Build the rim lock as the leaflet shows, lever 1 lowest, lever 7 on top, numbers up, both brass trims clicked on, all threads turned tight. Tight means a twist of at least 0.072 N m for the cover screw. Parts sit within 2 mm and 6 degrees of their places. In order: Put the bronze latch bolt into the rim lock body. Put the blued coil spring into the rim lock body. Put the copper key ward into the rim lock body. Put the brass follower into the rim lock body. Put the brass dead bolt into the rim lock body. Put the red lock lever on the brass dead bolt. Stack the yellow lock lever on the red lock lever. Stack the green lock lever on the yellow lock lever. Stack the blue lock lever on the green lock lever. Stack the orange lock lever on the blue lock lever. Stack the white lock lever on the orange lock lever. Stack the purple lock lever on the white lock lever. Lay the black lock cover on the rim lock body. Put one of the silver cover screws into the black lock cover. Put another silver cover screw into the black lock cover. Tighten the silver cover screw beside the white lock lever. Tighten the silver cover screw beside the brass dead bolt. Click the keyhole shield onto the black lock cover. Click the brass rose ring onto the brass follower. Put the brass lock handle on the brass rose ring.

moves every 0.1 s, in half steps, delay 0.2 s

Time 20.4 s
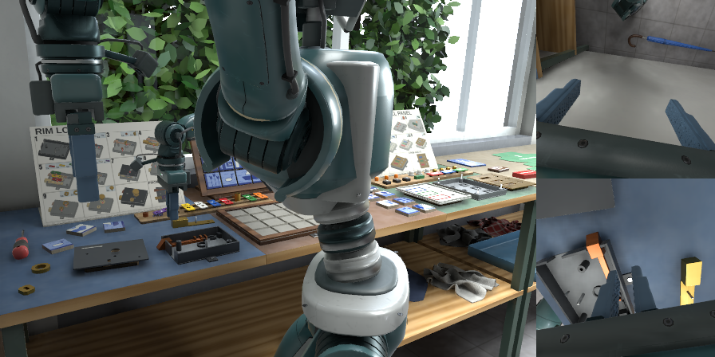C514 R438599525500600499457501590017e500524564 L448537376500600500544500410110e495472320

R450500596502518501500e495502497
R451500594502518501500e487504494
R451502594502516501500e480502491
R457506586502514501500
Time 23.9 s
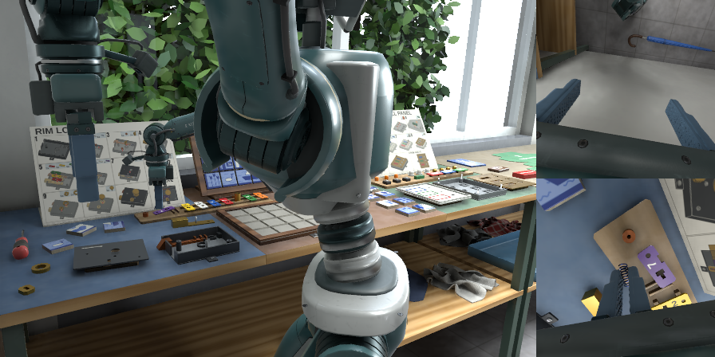C514 R425604557500600500474500597010e497526563 L447537376500600500544500410110e495472320

R583500433500484500500
R584500431498482499500e554492517
R584502429498482499500e549490514
R584502429500482500500
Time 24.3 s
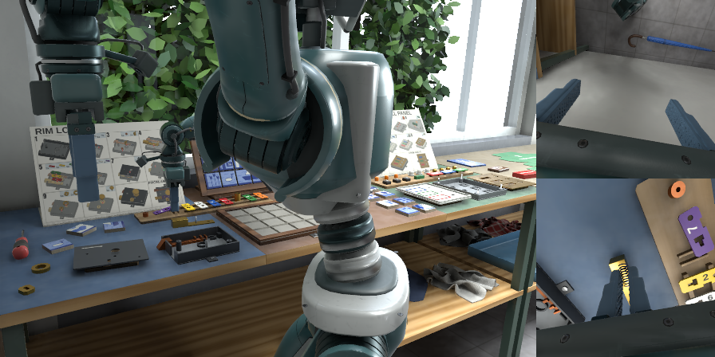C514 R440603544500600501465499594010e510525567 L447537376500600500544500410110e495472320

R584502431500484500500
R576502438498486499500
R564506449499486497500
R542514467
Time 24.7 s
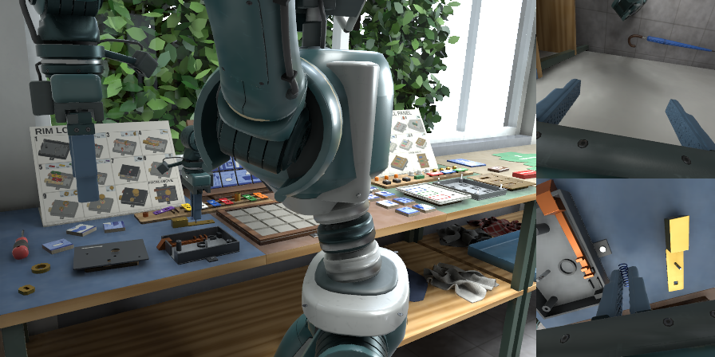C514 R460604528499600500452499588010e519524569 L448537376500600500544500410110e495472320

R518520484498496499500
R507514494
hold
hold
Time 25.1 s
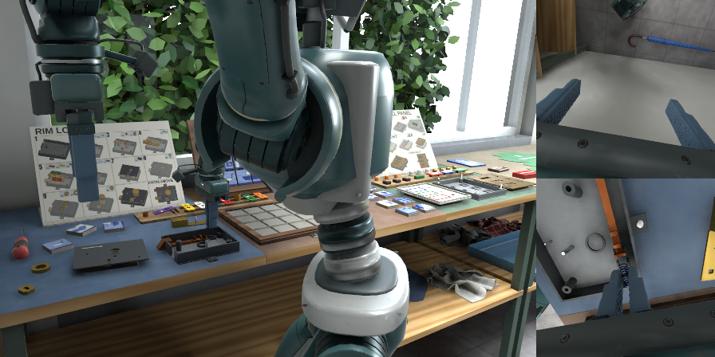C514 R466606523500600500448500585010e520526569 L447537376500600500544500410110e495472320

hold
R498508499
R496516498
R498518499
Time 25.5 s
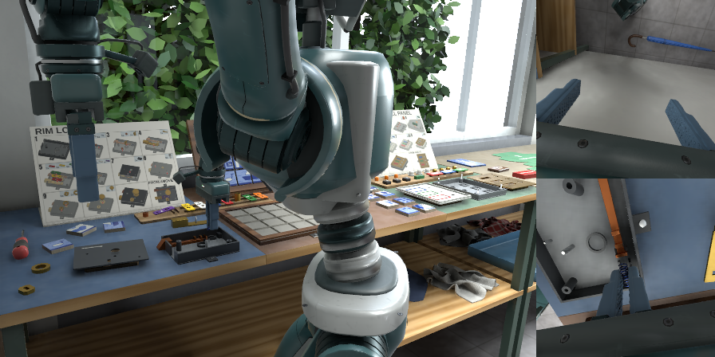C514 R466608523500600500448500585010e520526569 L447537376500600500544500410110e495472320

R500514500
R500510500
R500504500
hold
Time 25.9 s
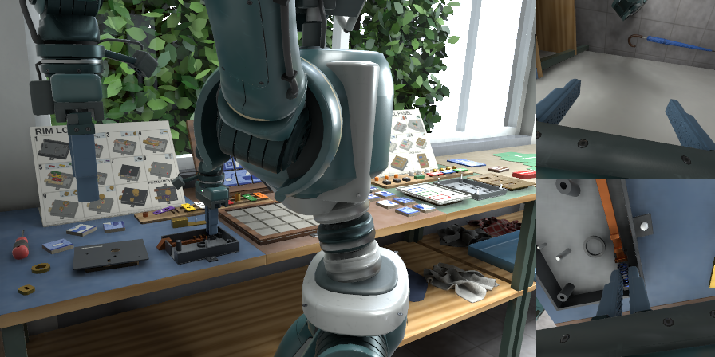C514 R466610522500600500448500585010e518527569 L447537376500600500544500410110e495472320

hold
R500506500500502500500
R502512501
R502510501
hold
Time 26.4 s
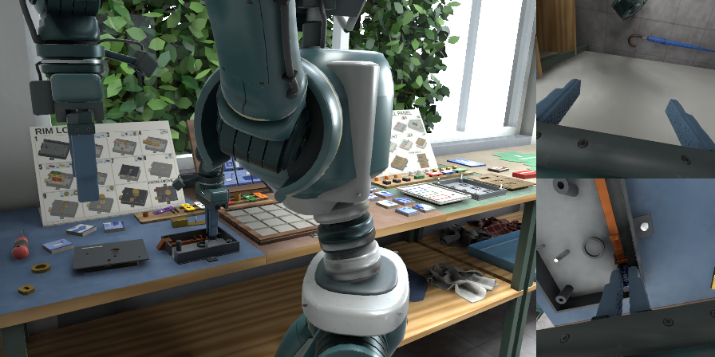C514 R466612523500600500449500586010e518527569 L447537376500600500544500410110e495472320

hold
R500500500500500500505
hold
hold
hold
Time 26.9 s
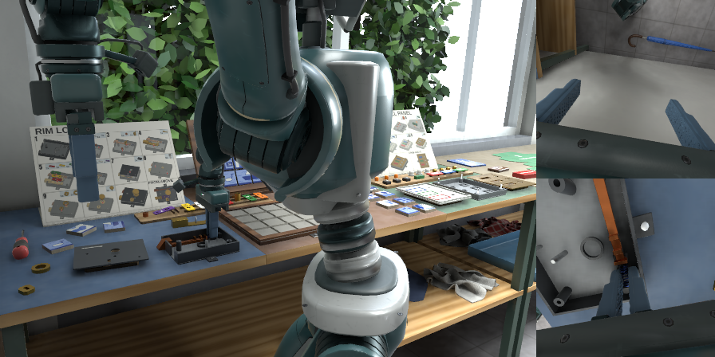C514 R466612523500600500449500586014e518527569 L447537376500600500544500410110e495472320

hold
hold
R500480500
R500458500
R497444501
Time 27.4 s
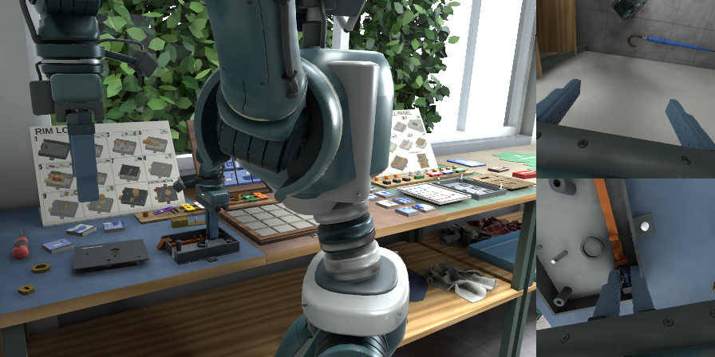C514 R466612523500600500449500586015e519527569 L447537376500600500544500410110e495472320

R488442506500498500514
R464458525500494500500e493480501
R435480544501490498500
R414492559501488498500
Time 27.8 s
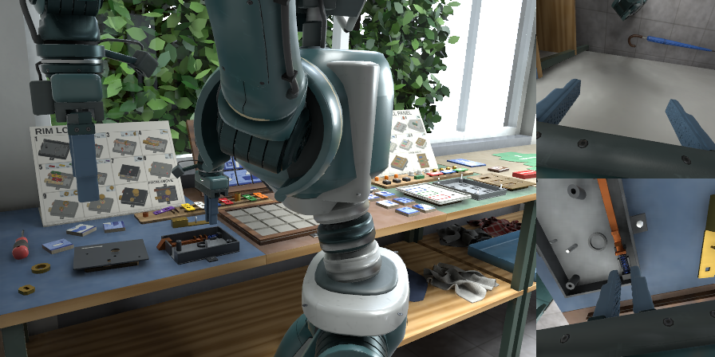C514 R463600525500600500447500585023e520523569 L448537376500600500544500410110e495472320

R405498566500486500500
R404500567500486500500
R402500566500486500500
R402500567499486502500
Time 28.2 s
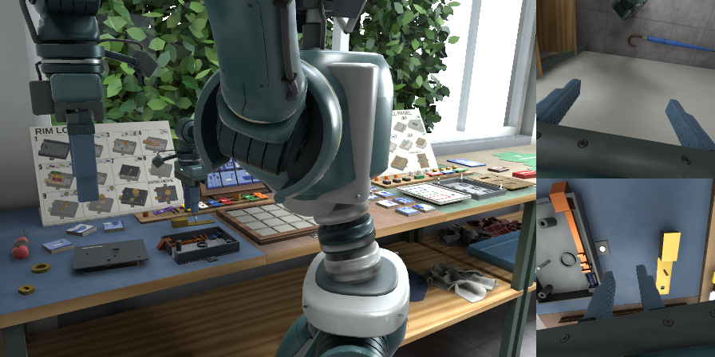C514 R443599539501600500439501579028e509523567 L448537376500600500544500410110e495473320

R402500567501486503500
R407502566502486501500
R411504562502488501500
R434518546502490501500e438510462
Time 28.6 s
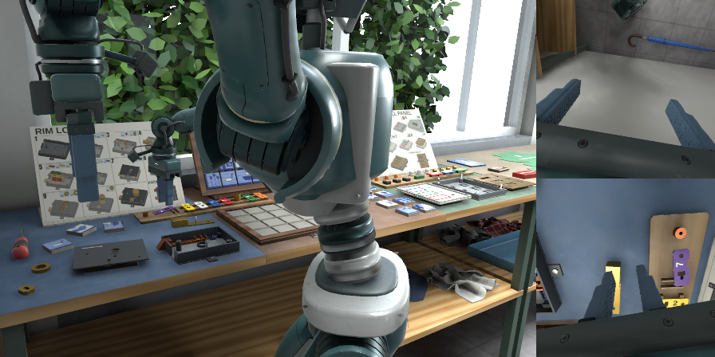C514 R422599554500600499431501572028e494525562 L448537376500600500544500410110e495473320

R460530528
R480538515502498501500
R492536507
R498522504
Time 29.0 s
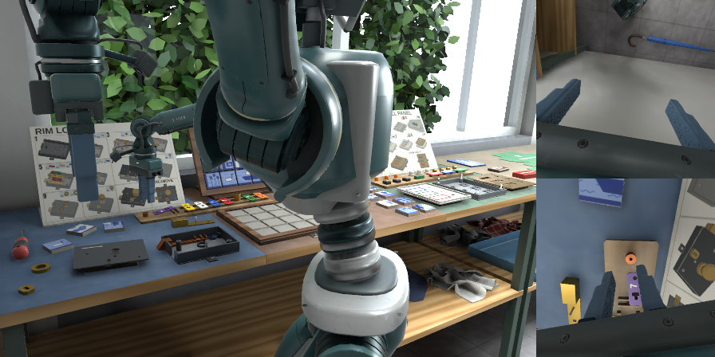C514 R412603561500600500428501569028e484528555 L447537376500600500544500410110e495472320

R500508500
hold
hold
hold
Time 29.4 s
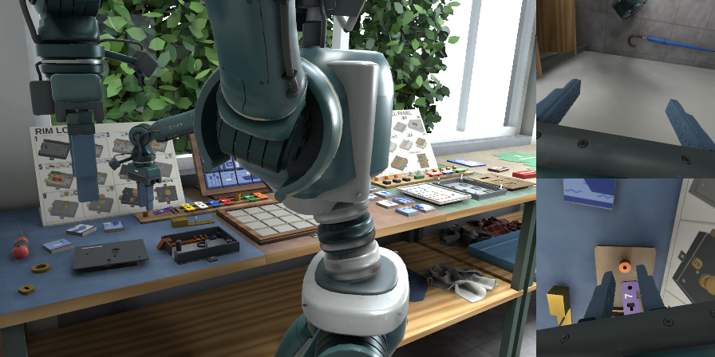C514 R412607562500600500428500569028e483529554 L447537376500600500544500410110e495472320

hold
R500512500500498500500
R499522502
R498526499
R498522499
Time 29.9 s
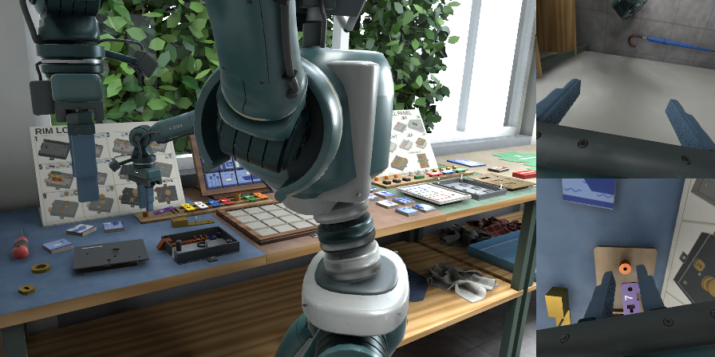C514 R412609562500600500427500568028e483531554 L447537376500600500544500410110e495472320

R500512500
hold
hold
R500500500499500502472
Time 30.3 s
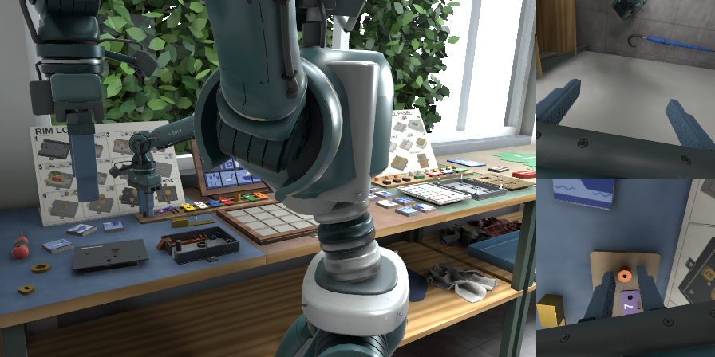C514 R412612562500600500427500568028e482532553 L447537376500600500544500410110e495472320

hold
hold
hold
hold
hold
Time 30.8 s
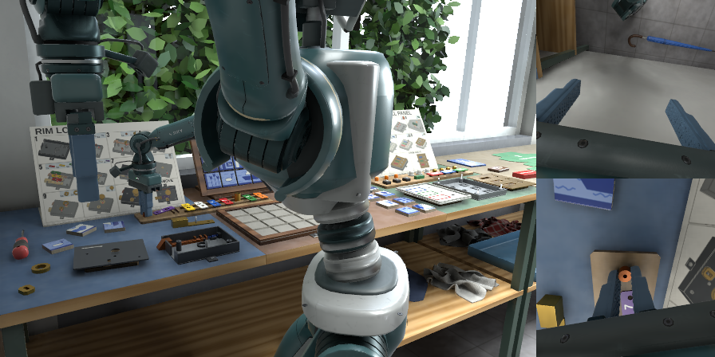C514 R412612562499600500427500568014e482532553 L447537376500600500544500410110e495472320

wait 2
R500484500
R501466498
R505458494500496500500
R514462484499490497500
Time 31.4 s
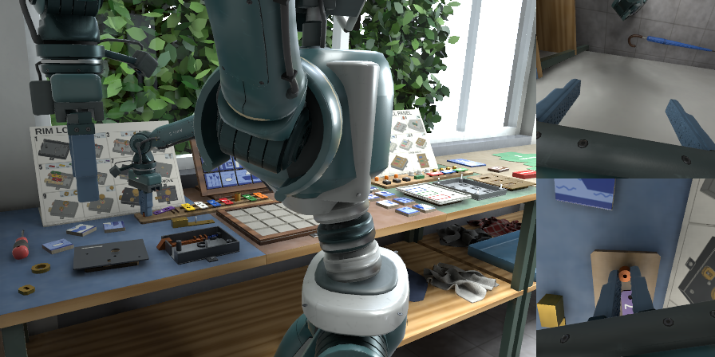C514 R412609561499600500427499568014e483530554 L447537376500600500544500410110e495472320

R533474463498478499500
R551486440500466500500
R566496427500456500500
R572498419501452498500
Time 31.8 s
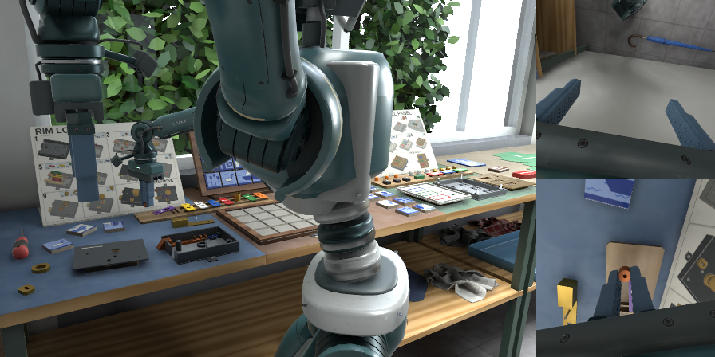C514 R418603554499600500417500556014e490526559 L447537376500600500544500410110e495472320

R573500415501450498500
R573502411498448499500
R572502413498450499500e525490512
R573502415501450498500
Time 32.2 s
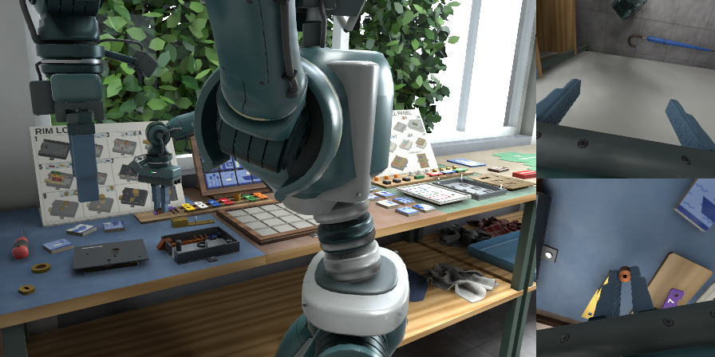C514 R432603537500600501403499526014e500525564 L447537376500600500544500410110e495472320

R573500415501450498500
R574502413499450497500
R574502413498450499500
R572502414500450500500
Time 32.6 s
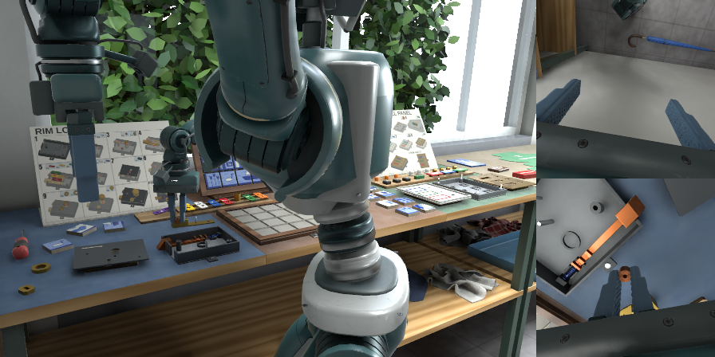C514 R448603518500600501401500488014e502524565 L447537376500600500544500410110e495472320

R565502424500456500500
R551506440499466497500
R531516462499478497500
R515524483500490500500
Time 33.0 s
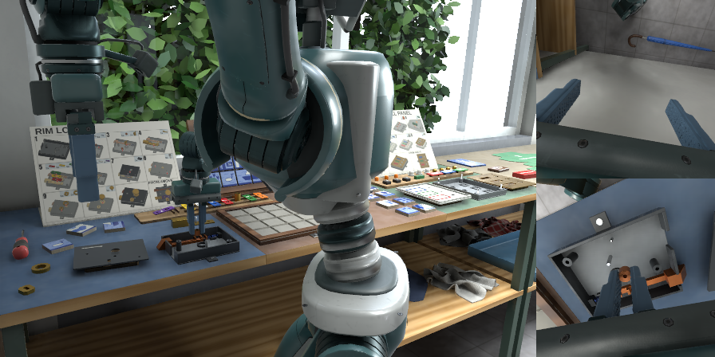C514 R463603499500600500412500452014e497527563 L447537376500600500544500410110e495472320

R505516494
Re496498498
hold
hold
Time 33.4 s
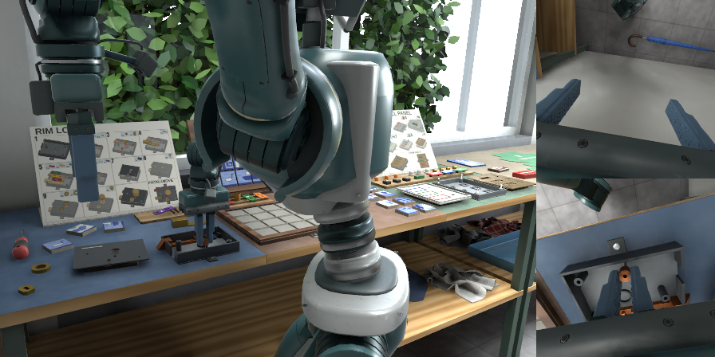C514 R465606497500600500414500449014e495528562 L447537376500600500544500410110e495472320

R499508502498498499500
R497514501
R499514502
R500514500
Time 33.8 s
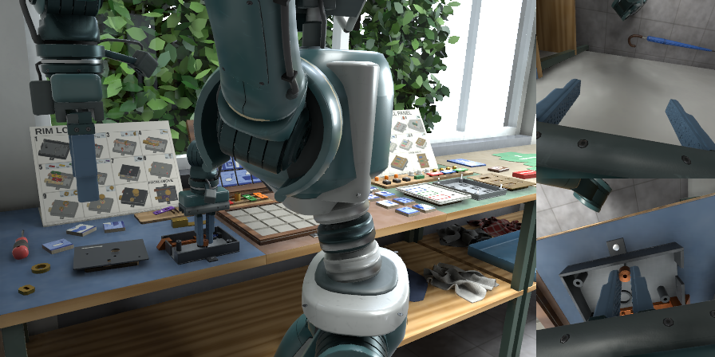C514 R465608497500600499415500448014e495529562 L447537376500600500544500410110e495472320

R500516500
R500516500
R500518500
R500518500
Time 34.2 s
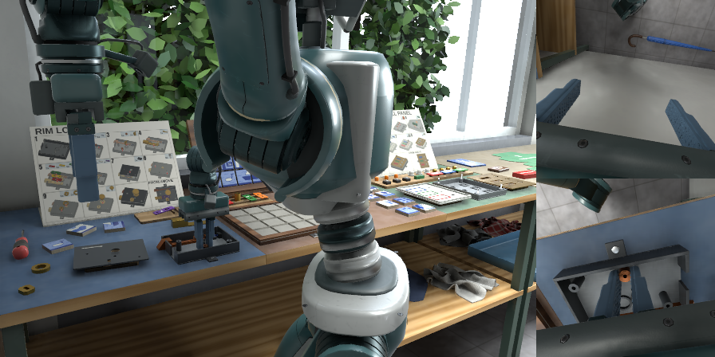C514 R465611497500600499415500448014e495530561 L447537376500600500544500410110e495472320

hold
hold
R500502500500500500510
R500502500500500500506
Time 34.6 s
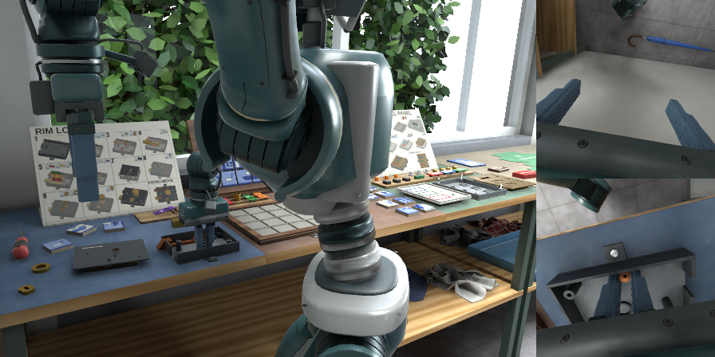C514 R465613497500600499415500448014e495532561 L448537376500600500544500410110e495472320

hold
hold
hold
hold
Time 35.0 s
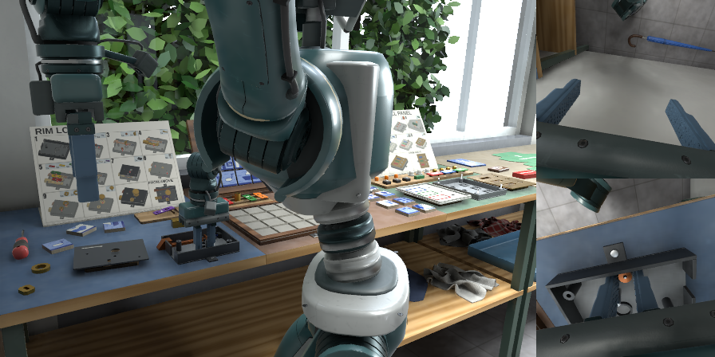C514 R465614497500600499415500448020e495532561 L447537376500600500544500410110e495472320

R500480500
R500460500
R499446502500502500500
R500444509500504500512
R504452533500514500500e539466521
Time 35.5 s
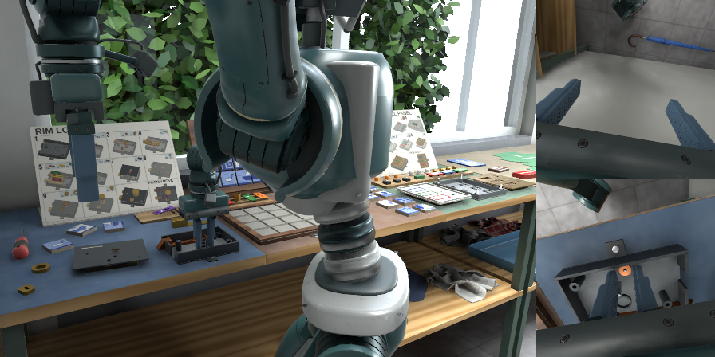C514 R465606497500600499414500448020e496528562 L447537376500600500544500410110e495472320

R506462558500526500500
R509478584500536500500
R510494604501544498500
R511500612501548498500
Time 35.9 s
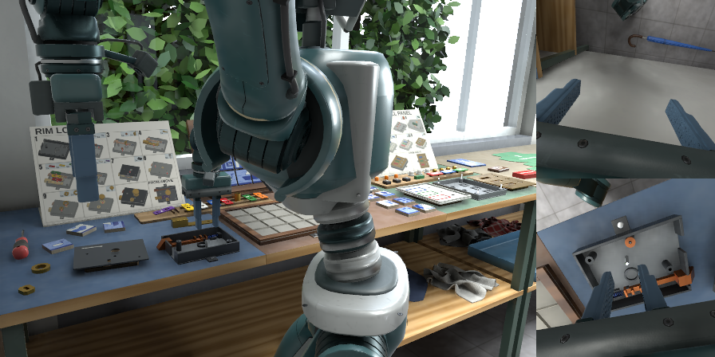C514 R466598509500600499407500464032e510523567 L447537376500600500544500410110e495472320

R512500614500550500500
R512500614500550500500
R511500612502550501500
R510500613502550501500
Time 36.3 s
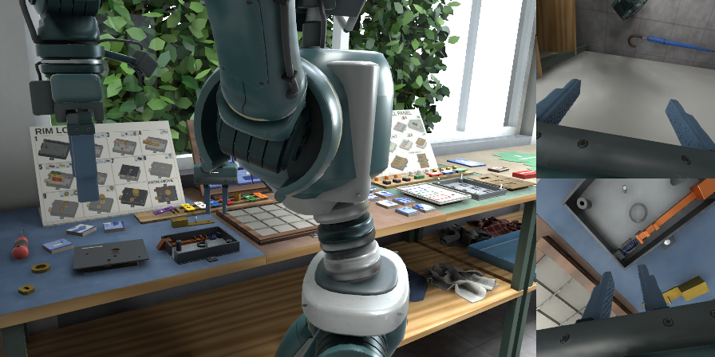C514 R469598533500600499400500501032e532522570 L448537376500600500544500410110e495472320

R510502613500550500500
R511500612501548498500
R511500612501548498500
R511500612502550501500
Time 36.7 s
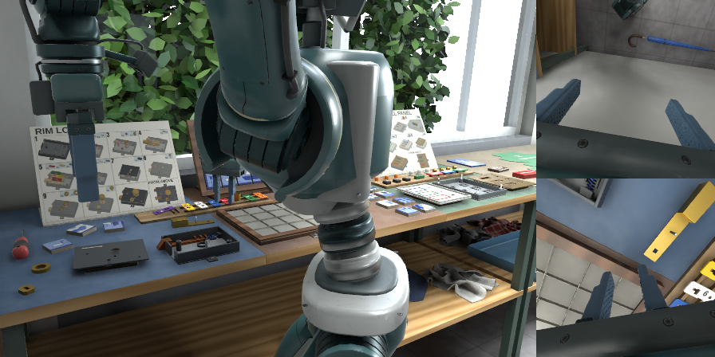C514 R472598558500600499407500538032e543521568 L448537376500600500544500410110e495472320

R511500612502550501500
R510500611500548500500
R510500611500548500500
R509502602503544499500
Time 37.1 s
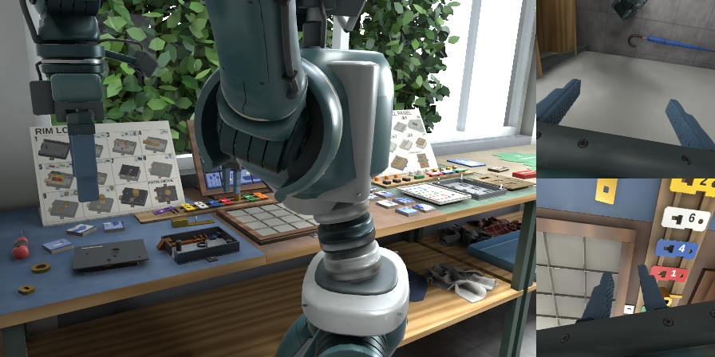C514 R475598586500600499431501573032e545521568 L447537376500600500544500410110e495472320

R507506583503536499500
R504516553502524501500
R501524525
R500518509500502500500
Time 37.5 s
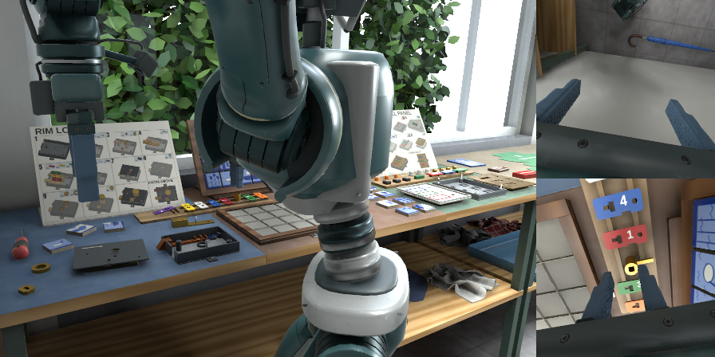C514 R477601601500600500450500587032e541521569 L447537376500600500544500410110e495472320

hold
hold
hold
hold
R501494498500498500500
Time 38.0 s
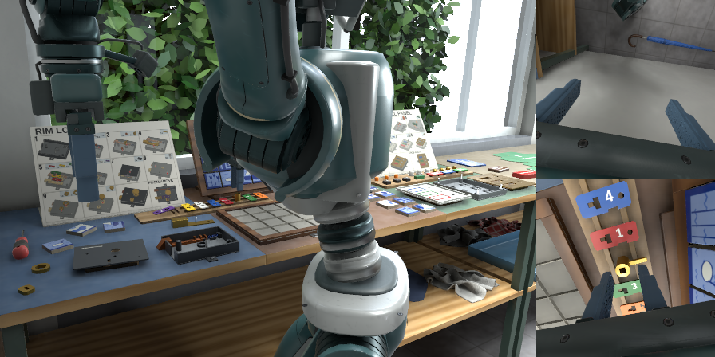C514 R477602602500600500450500587032e539522569 L447537376500600500544500410110e495472320

R502490496500496500500
R502496496500494500500
R501506498
R500508500500498500500
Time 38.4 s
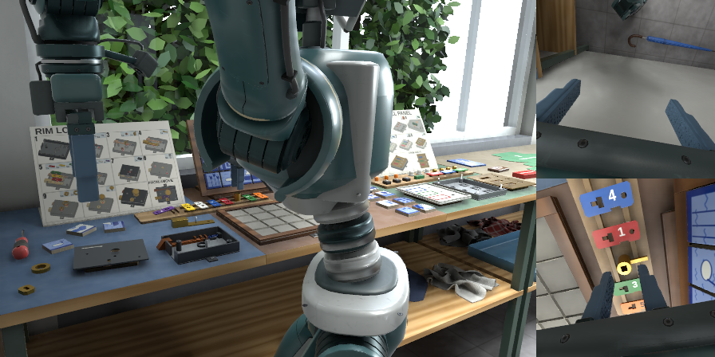C514 R477601601500600500448500585032e540522569 L448537376500600500544500410110e495472320

hold
hold
hold
R501510498
R501520498
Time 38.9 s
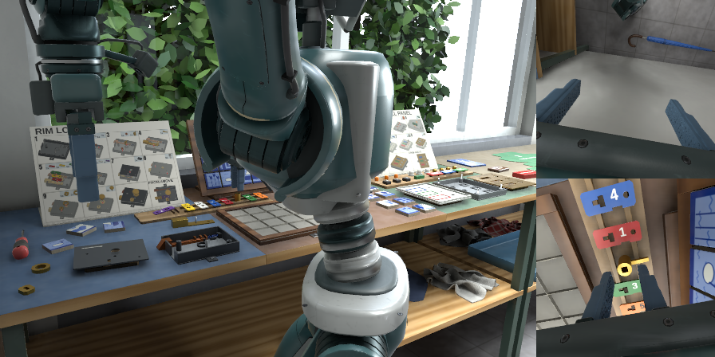C514 R477602601500600500447500585032e540522569 L447537376500600500544500410110e495472320

R501522498
R500518500
R500518500
R500516500
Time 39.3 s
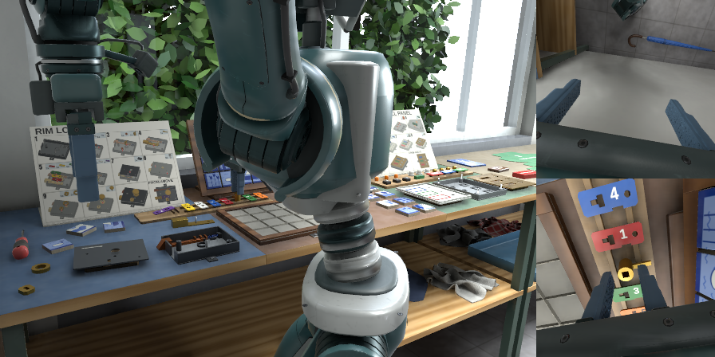C514 R477606601500600500447500585032e539522569 L447537376500600500544500410110e495472320

R498510499
hold
hold
R500500500500500500468
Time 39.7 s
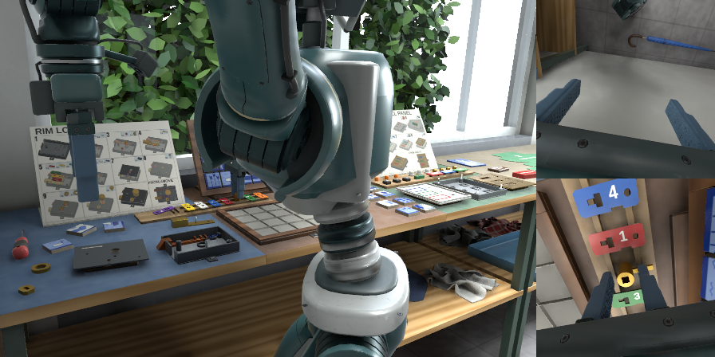C514 R477608601500600500447500585032e538523569 L447537376500600500544500410110e495472320

hold
hold
hold
hold
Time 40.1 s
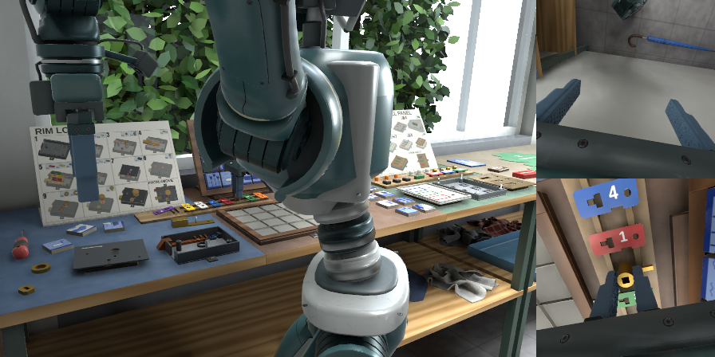C514 R477608601500600500447500585019e538523569 L447537376500600500544500410110e495472320

hold
R500484500
R501468498
R500458491
R497460479
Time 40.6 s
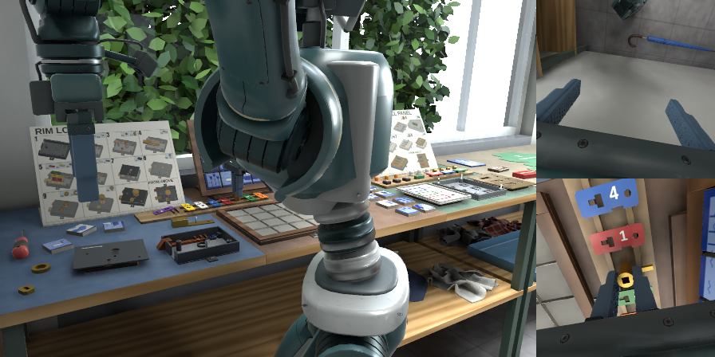C514 R477605601500600500447500585019e539522569 L447537376500600500544500410110e495472320

R492474452
R488486423
R485494405
R482498394500500500500
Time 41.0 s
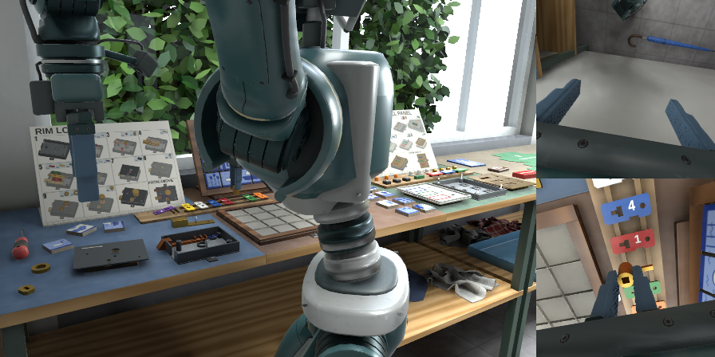C514 R475599591500600500447500585019e543521568 L447537376500600500544500410110e495472320

R482500389
R482500389
R482500389
R482502388
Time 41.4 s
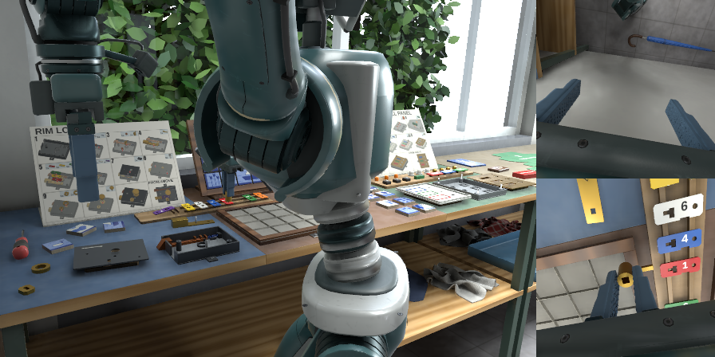C514 R471599567500600500447500585019e543521568 L447537376500600500544500410110e495472320

R482502388
R482500389e445508505
R482498389e435506502
R482498389e426510498
